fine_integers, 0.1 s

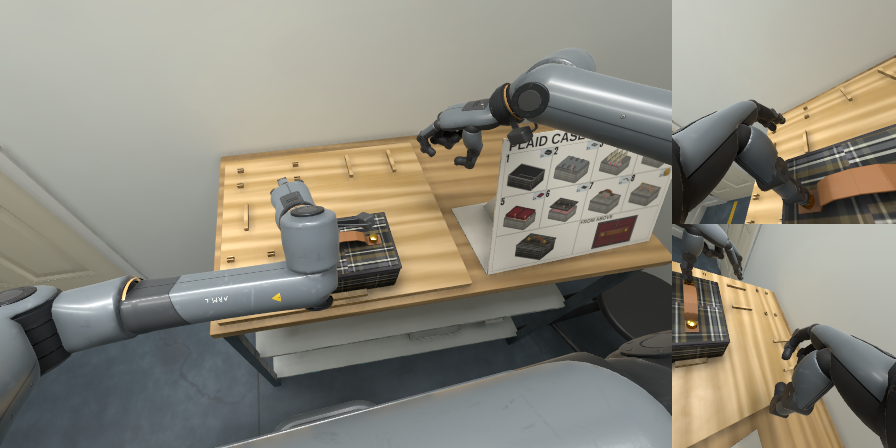R 527 -328 212, 0 0 -100, 76 65 0, 21, tips 17 20 108, 26 72 109, 6 44 74, -13 40 66. L 498 -32 146, 27 -2 -96, -95 -20 -26, 96, tips 17 13 121, 29 -106 123, 6 -107 125, -13 -40 66. Base. Head -13 55. Camera 120 -16 651, 56 -13 -82, -22 -98 0
52707,-32809,21154,13182,28494,54,2121,1741,2031,10802,2629,7247,10945,560,4355,7443,-1308,3983,6621,49817,-3201,14622,-22890,18822,-3299,9600,1728,1277,12104,2910,-10637,12334,560,-10719,12482,-1312,-4035,6637,0,0,0,-2221,9602

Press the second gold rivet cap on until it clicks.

52777,-32812,21094,13184,28498,50,2143,1750,2037,10802,2623,7253,10940,560,4357,7455,-1331,4020,6555,49911,-3149,14415,-22843,18787,-3330,8705,1730,632,12305,2866,-10580,12333,560,-10734,12481,-1316,-4034,6647,8,-1,-2,-2208,9601
